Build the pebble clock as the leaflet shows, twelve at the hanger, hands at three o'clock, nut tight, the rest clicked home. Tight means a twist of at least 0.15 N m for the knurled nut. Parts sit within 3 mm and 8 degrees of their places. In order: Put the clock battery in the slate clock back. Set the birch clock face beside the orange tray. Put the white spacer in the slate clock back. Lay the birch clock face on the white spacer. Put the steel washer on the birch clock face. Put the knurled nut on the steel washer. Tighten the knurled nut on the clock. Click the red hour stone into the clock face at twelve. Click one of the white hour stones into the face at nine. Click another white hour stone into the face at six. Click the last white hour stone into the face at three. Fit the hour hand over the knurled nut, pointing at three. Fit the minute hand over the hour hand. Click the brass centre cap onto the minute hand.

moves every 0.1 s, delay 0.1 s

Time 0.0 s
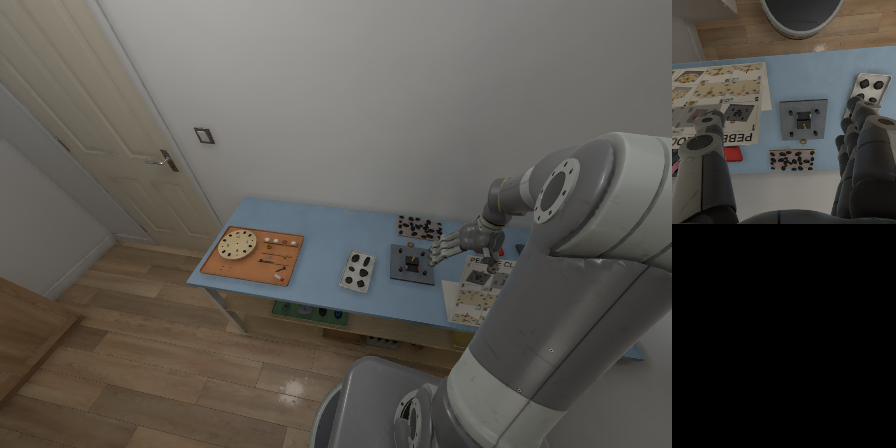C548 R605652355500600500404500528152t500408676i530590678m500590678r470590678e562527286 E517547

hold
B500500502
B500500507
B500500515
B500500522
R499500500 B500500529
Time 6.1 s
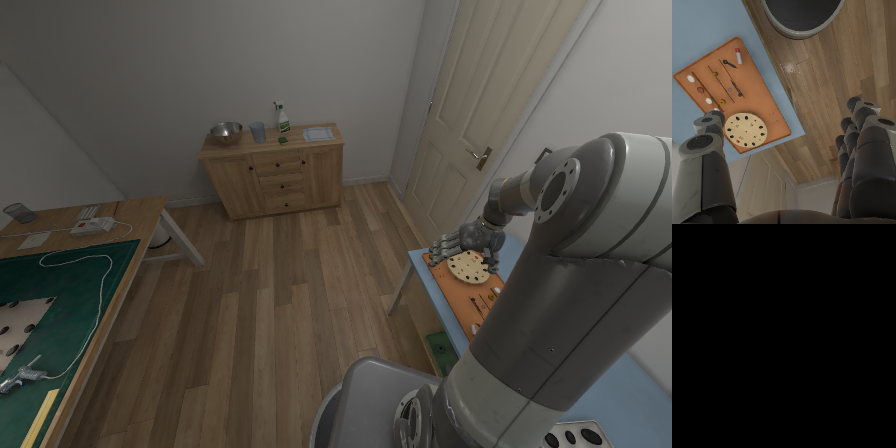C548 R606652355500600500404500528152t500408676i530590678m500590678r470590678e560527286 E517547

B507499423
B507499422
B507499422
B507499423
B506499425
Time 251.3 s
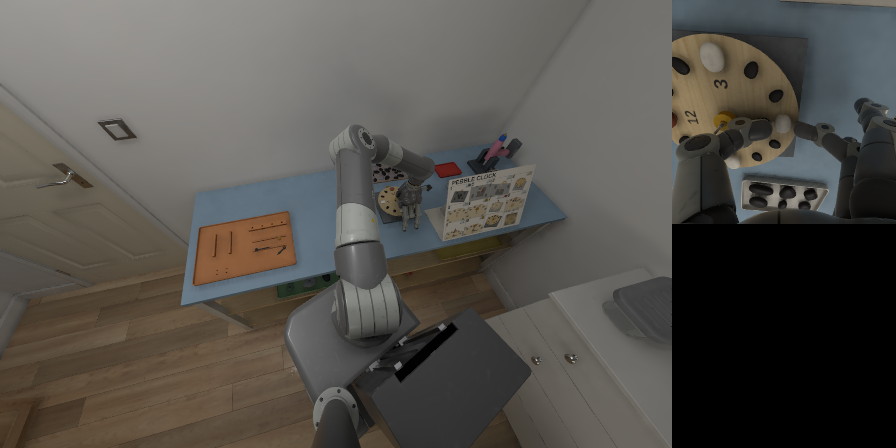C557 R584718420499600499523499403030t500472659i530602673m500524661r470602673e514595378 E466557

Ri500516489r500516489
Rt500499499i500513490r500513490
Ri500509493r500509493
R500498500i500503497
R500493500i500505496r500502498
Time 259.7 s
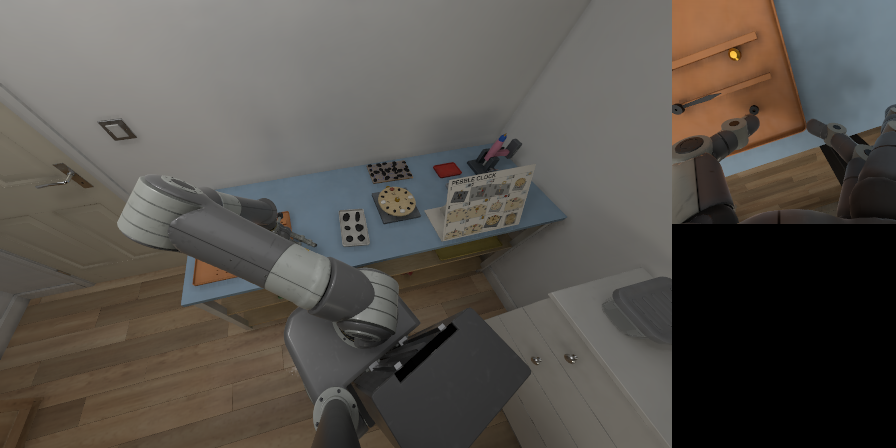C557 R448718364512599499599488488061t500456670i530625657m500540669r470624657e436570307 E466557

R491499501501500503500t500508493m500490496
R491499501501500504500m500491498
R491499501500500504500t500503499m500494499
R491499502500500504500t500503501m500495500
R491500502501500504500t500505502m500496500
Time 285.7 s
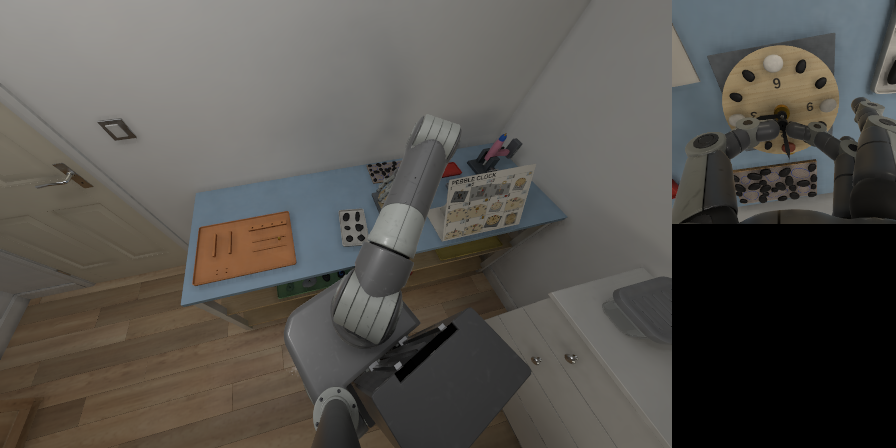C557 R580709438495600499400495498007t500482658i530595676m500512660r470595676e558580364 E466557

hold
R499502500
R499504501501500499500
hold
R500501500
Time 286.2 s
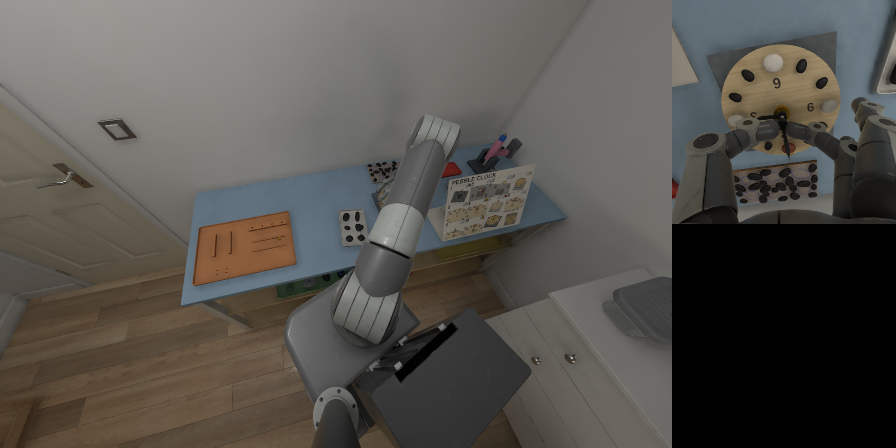C557 R580710438496600500400496498007t500482658i530595676m500512660r470595676e558580365 E466557

R500502500
R500504500
R500505500
R500505500
R500505500
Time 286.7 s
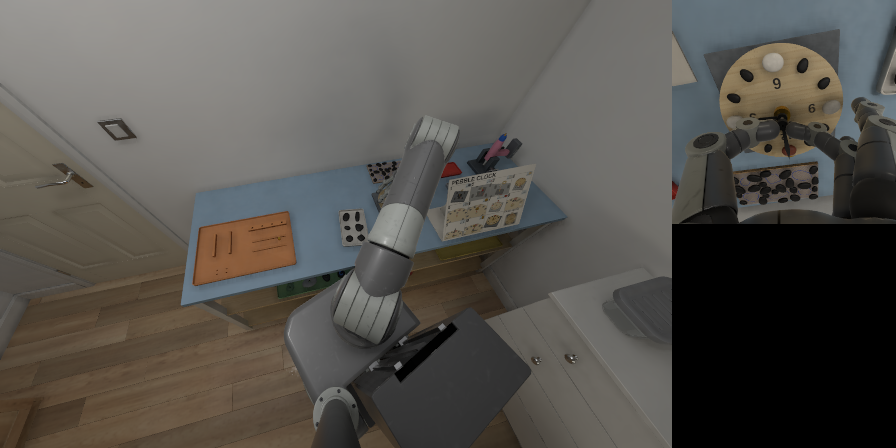C557 R580712438497600500400497498007t500482658i530595676m500512660r470595676e558581365 E466557

R500504500
hold
hold
hold
Rt500508496i500501499m500487493r500501500
Rt500510494i500500499m500485491
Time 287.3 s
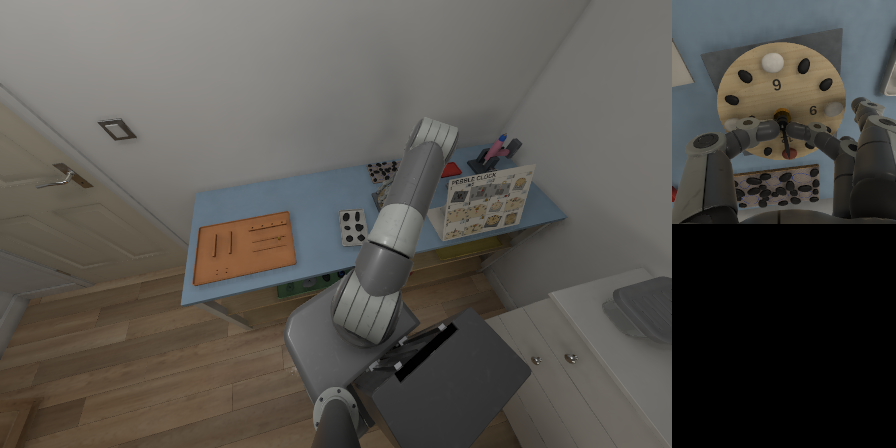C557 R580713438497600500400497498007t500482658i530595676m500513660r470595676e558582366 E466557

R500501500m500484491r500499500
R500502500
R500503500
R500504500
R500505500
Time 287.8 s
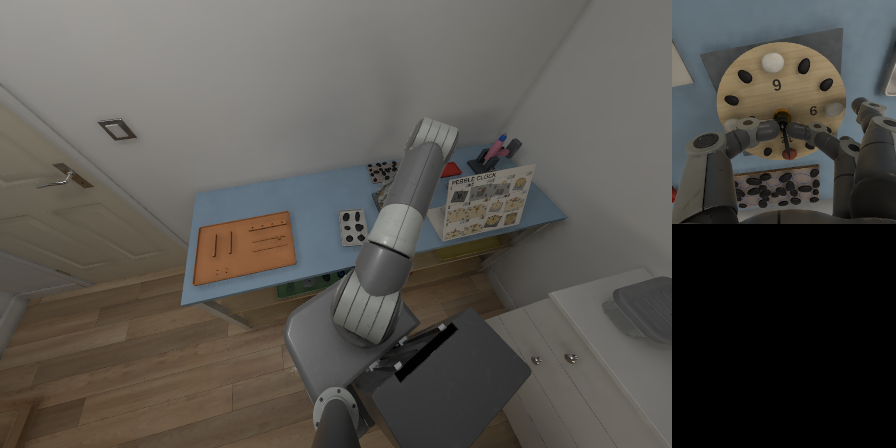C557 R580714438497600500400497498007t500482658i530595676m500513660r470594676e558582366 E466557

R499506500
R499507500
R500508500
R500509500
hold
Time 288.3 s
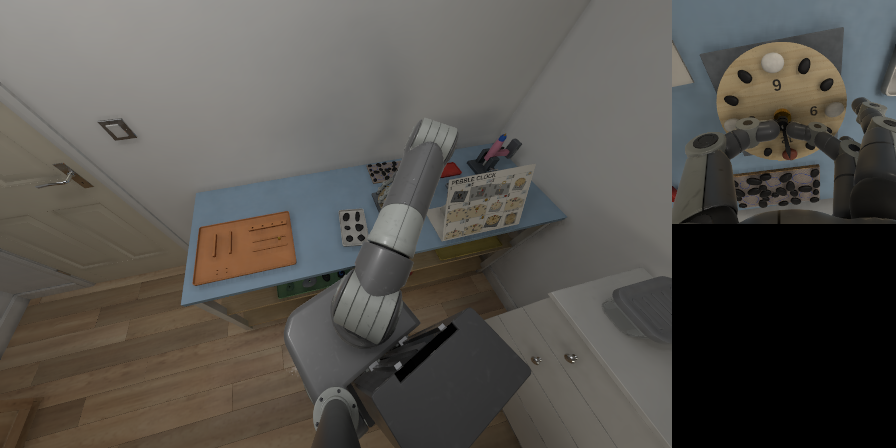C557 R580714439497600501400497499007t500482658i530595676m500513660r470594676e558582366 E466557

R499508500
hold
R499505500
R499503500
R499501500
R499499500
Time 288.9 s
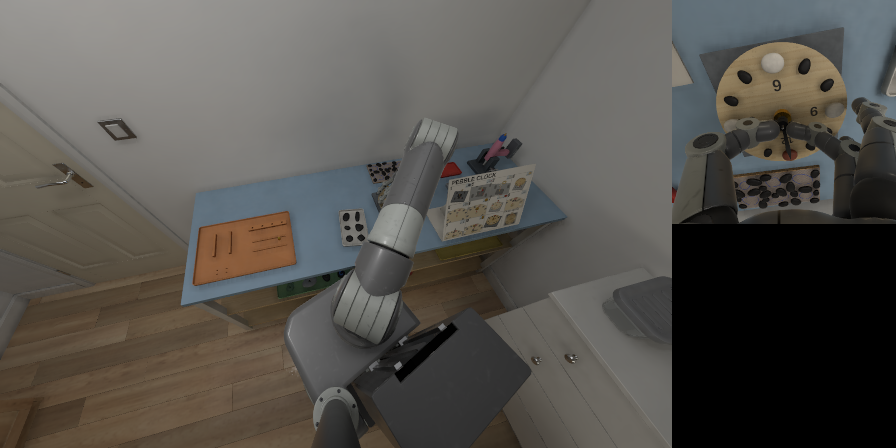C557 R580714438497600500400497499007t500482657i530595676m500513660r470594676e558582366 E466557

hold
R500499500
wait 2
Rt500505498m500491496
Rt500500499m500499500
Rt500498500m500502500
Rt500497500m500503500
Rt500496500i500502499m500506500r500502499
Rt500495500i500514493m500508500r500514493
Ri500517491r500517491
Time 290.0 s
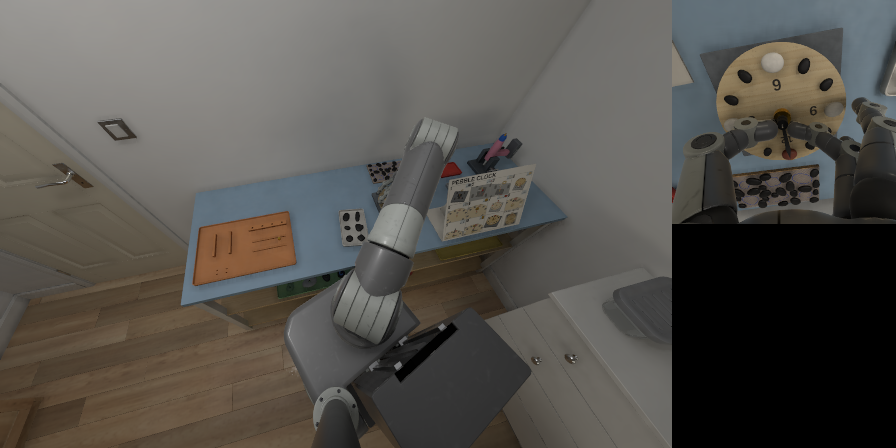C557 R580714438497600500400497498012t500480658i530595675m500515661r470595676e558582366 E466557

Ri500520488r500520488
Rt500499500i500516489r500517488
Ri500511491m500501499r500512491
Ri500506495r500507494
Ri500503497r500504497
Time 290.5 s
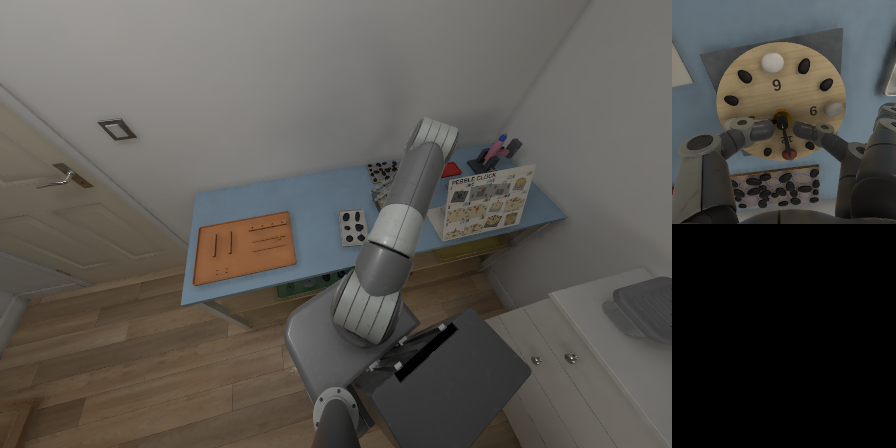C557 R580714438497600500400497498022t500476658i530622660m500521660r470621660e558582366 E466557

R498495499i500505496
R494486498i500503497e493487498
R485481495
R471483490
R461487486499499500500
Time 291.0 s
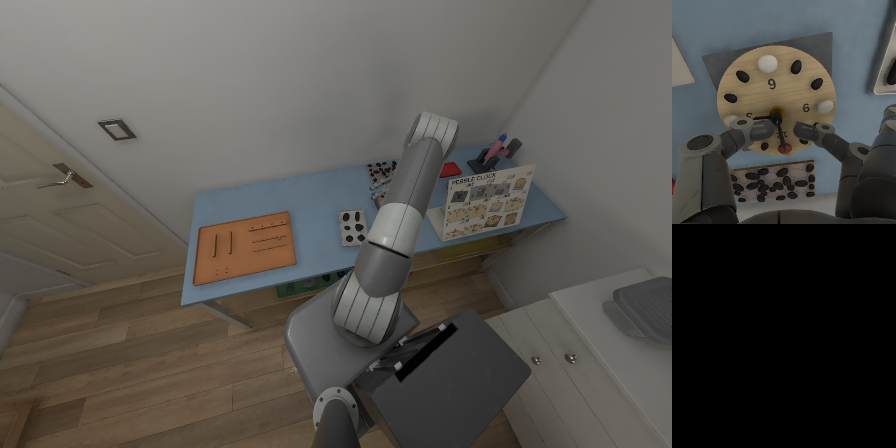C557 R577709437497600500400497498023t500476658i530624657m500522660r470625657e555576364 E466557

R455490484
R452493483500499500500
R452494483500498500500
R452495483499498500500
R452496483499498500500
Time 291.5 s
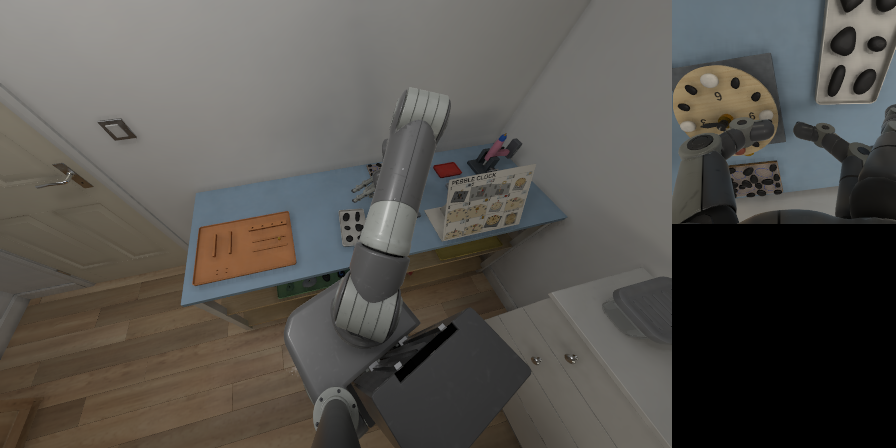C557 R553703428497600501400497496023t500476658i530625657m500522660r470625657e543562361 E466557

R452497483
R452498482500498500500
R452499483
R451500483499498500500
R451500483499498500500
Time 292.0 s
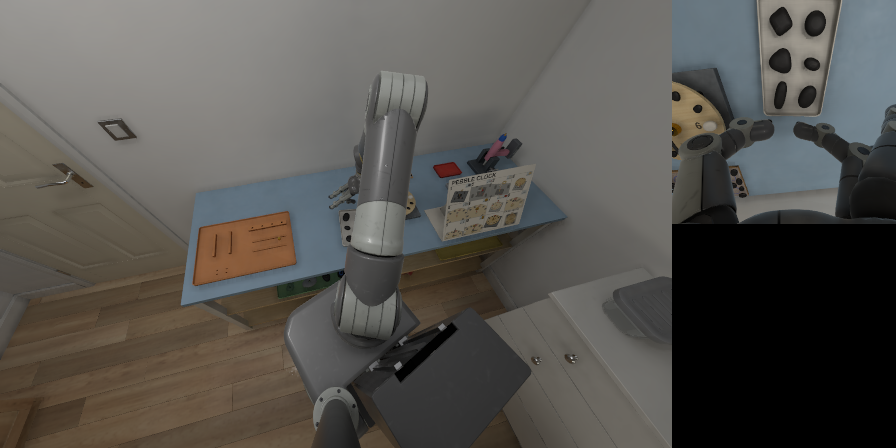C557 R526702418498600501400498493023t500476658i530625657m500522660r470625657e529554358 E466557

R452500483500498500500
R452500483500497499500
R452500482e466495494
R451500483500498500500e468496493
R452500483500498500500e470497493
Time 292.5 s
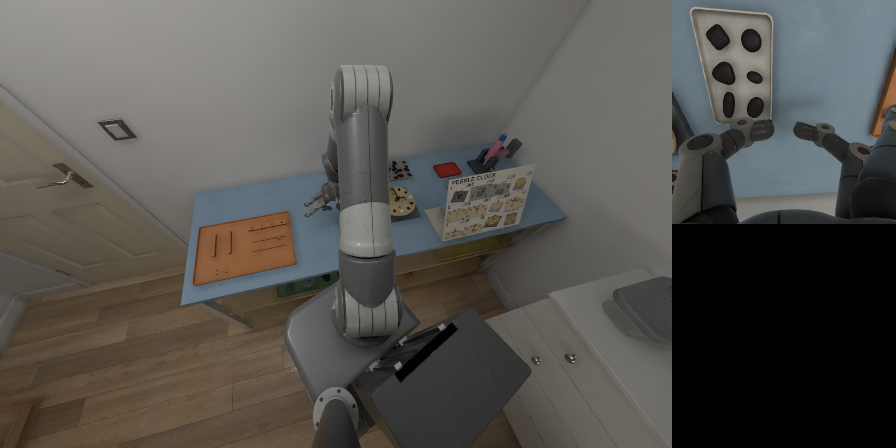C557 R498702408499600500401499489023t500476658i530625657m500522660r470625657e512550356 E466557

R452502483500498500500
R452504483500498500500
R453507483500498500500
R453509483500498500500
R453511484500498500500
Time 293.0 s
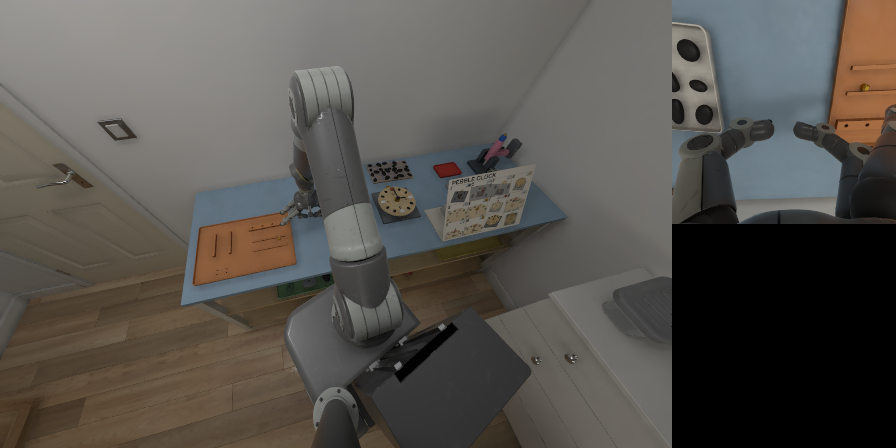C557 R474703400499600500401499486023t500476658i530625657m500522660r470625657e494551352 E466557

R454514484500498500500
R456516484500498500500
R459515486
R464513487500499500500
R470512489
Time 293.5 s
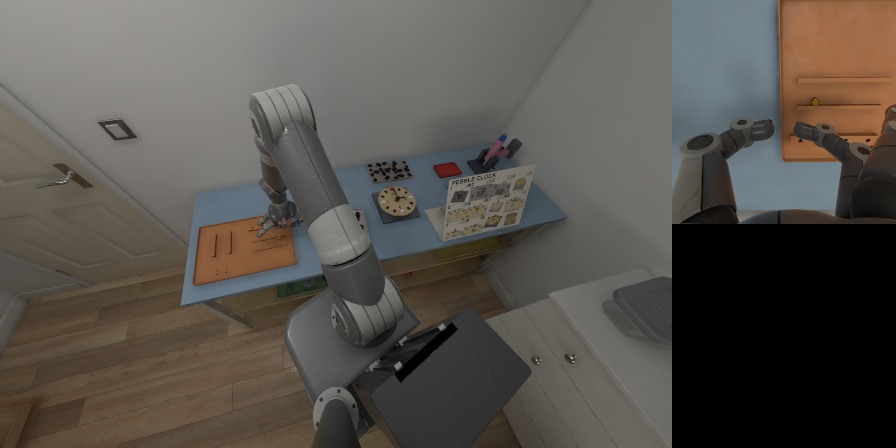C557 R446712390500600500402500482023t500476658i530625657m500522660r470625657e477558350 E466557

R478512492
R486512495
R492509498
R498504499
hold
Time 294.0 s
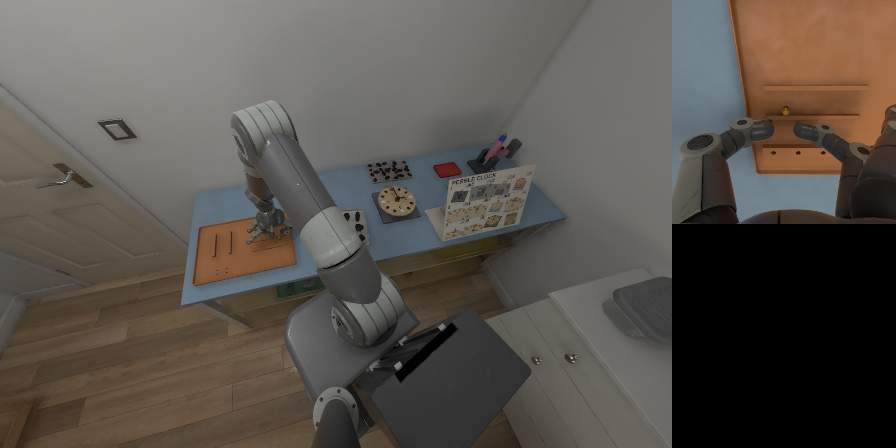C557 R435718386500600500402500482023t500476658i530625657m500522660r470625657e468564349 E466557

hold
R500500500
R499503500t500501499i500499501m500498499
R499508499t500504499i500496504m500494498r500498502
R499512499t500502499i500499501m500498499r500499500
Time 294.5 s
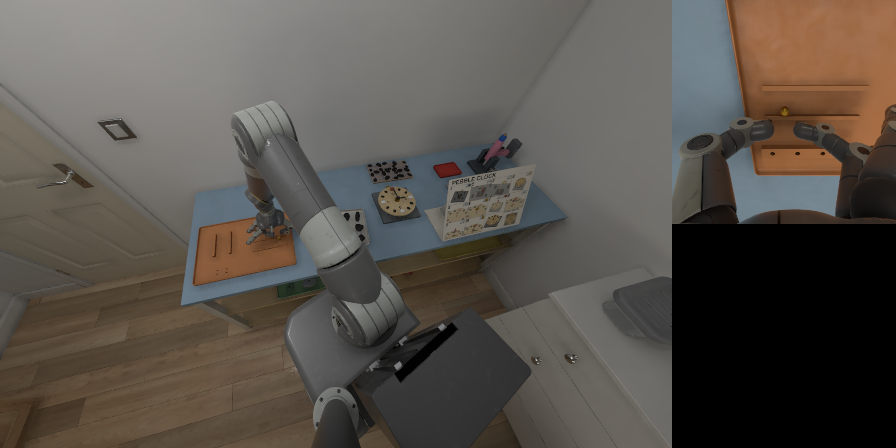C557 R435719386500600500402500482022t500476658i530625657m500522660r470625657e468564349 E466557

R499514500t500504499i500496503m500495498r500497502
R499513500t500499501i500501498m500502502r500502498
R500511500i500505496r500503497
R500509500i500503497r500503497
R500507500i500503497r500503497
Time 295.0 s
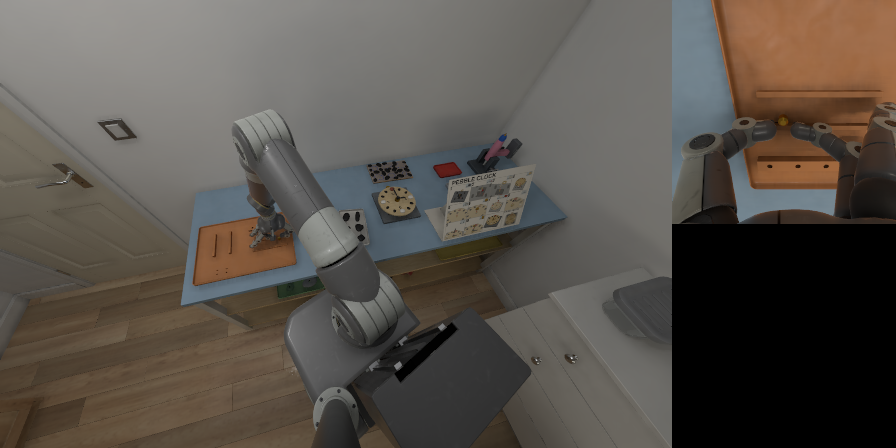C557 R435726386500600500402500482017t500478658i530619662m500519660r470620661e466570351 E466557

R500505500i500505496m500501500r500503497
Ri500509492r500503497
Ri500508493
Ri500504496
Ri500500499r500506495
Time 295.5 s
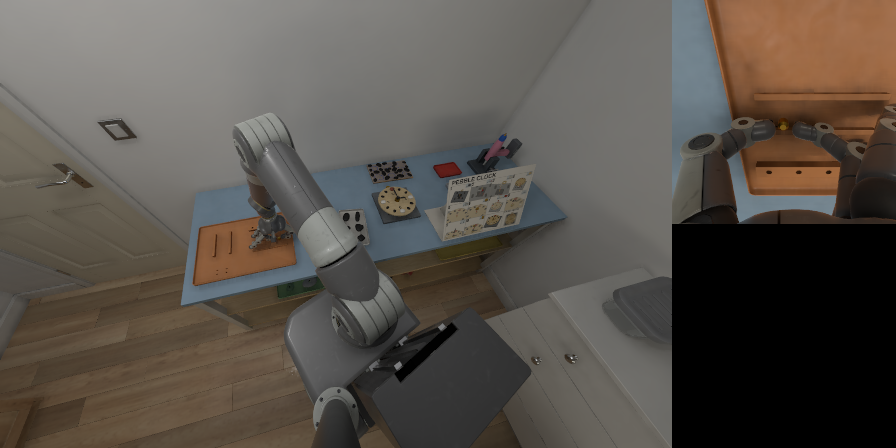C557 R435728386500600500402500482020t500477658i530624657m500520660r470616665e466571352 E466557

Rt500505500m500495500r500509492
hold
Rt500505500i500501500m500495500
Rt500504500m500495500
Rt500503500m500495500
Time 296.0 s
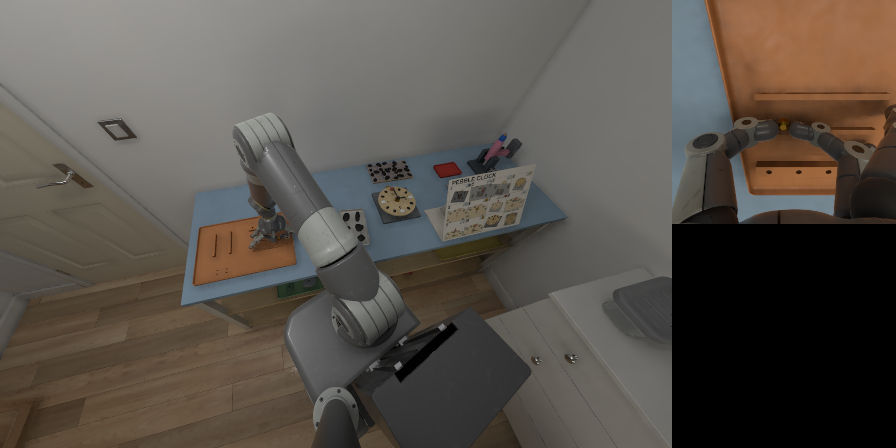C557 R435728386500600500402500482011t500481658i530625656m500516660r470619662e466571352 E466557

Rt500503500m500495500
Rt500499499m500499499
Rt500501498i500498501m500497497r500504496
Rt500502498i500495505m500496497r500500499
Ri500493506r500498501
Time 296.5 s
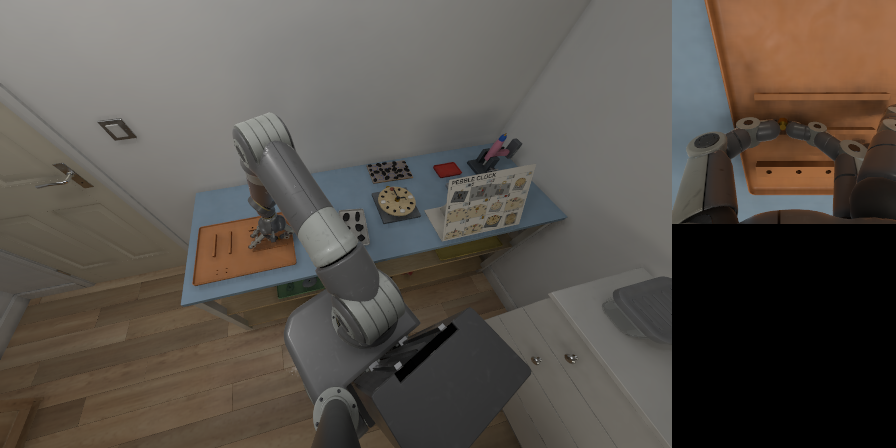C557 R435728386500600500402500482007t500483658i530625657m500513661r470619662e466571352 E466557

Ri500492506r500498501
Ri500492506r500500499
R500499500i500493505r500502498
R500498500i500492505r500503498
R500497500
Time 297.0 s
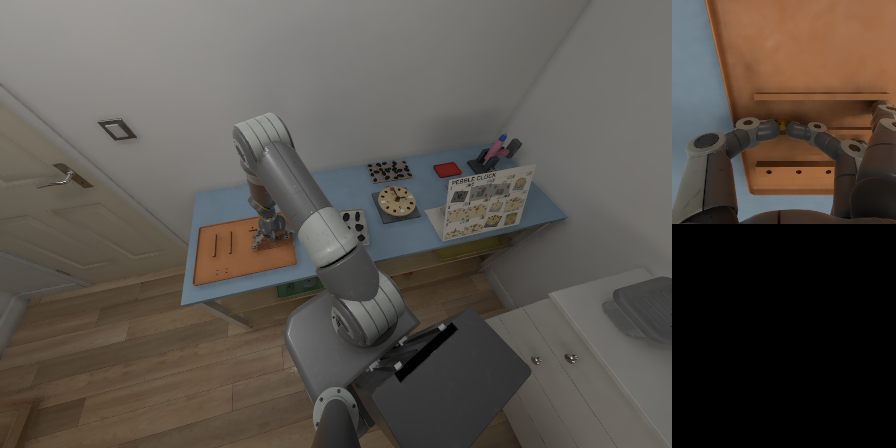C557 R435728386500600500402500482007t500483658i530613666m500512660r470610669e466571352 E466557

R500495500
R500493500i500497502
R500491500
R500490499
R500488499
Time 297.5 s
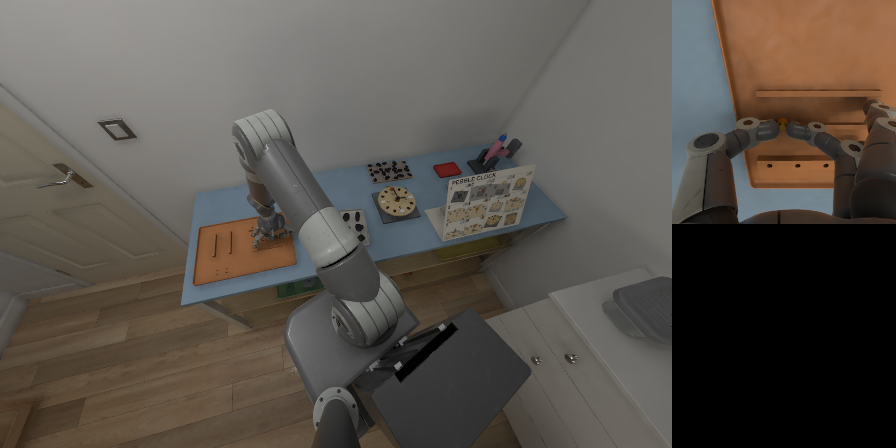C557 R435725386500600500402500482007t500483658i530606671m500512660r470614666e466569351 E466557

R500489500
R501491500
R500494500
hold
R500500500
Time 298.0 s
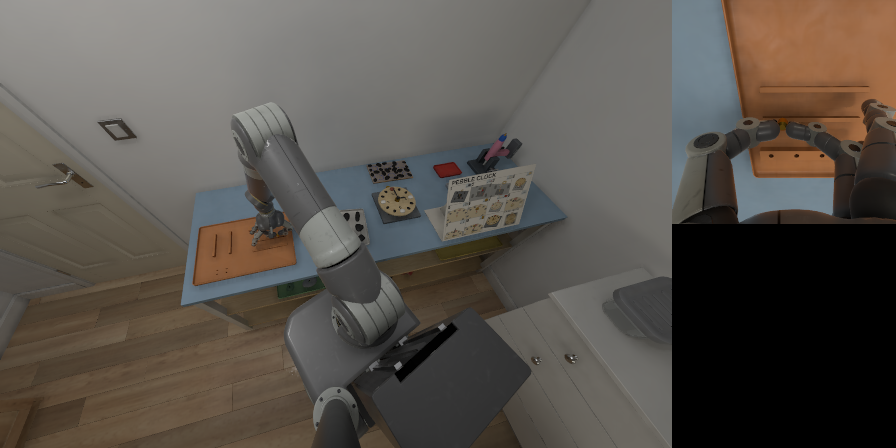C557 R435719386500600500402500482007t500483658i530605671m500512660r470614666e468565349 E466557

hold
hold
R509494503t500505498i500499500m500494498r500499500
R520488507t500506497i500495502m500492496r500498502
R531483511i500493503r500497502e520484501
R538481514i500493504m500491495r500492505
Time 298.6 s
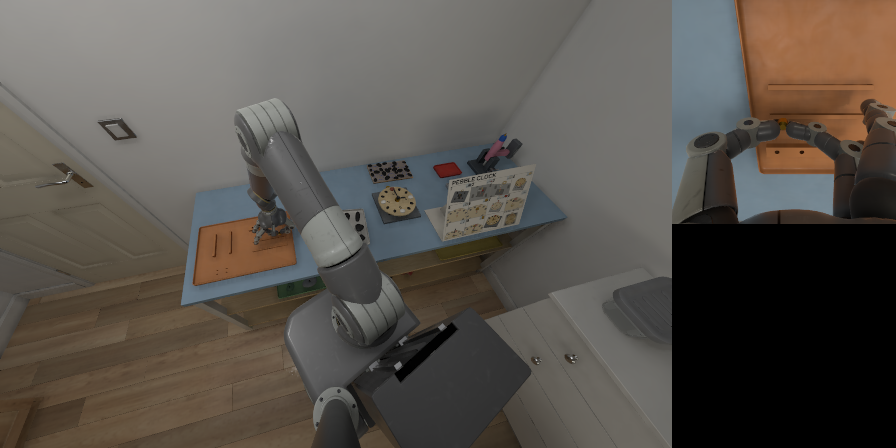C557 R439717387500600500402500482006t500483658i530603672m500513660r470612667e472562350 E466557

R543480515i500495503
R546479516500501499500i500496502
R547480517r500495503
R547483517
R549487517500501500500
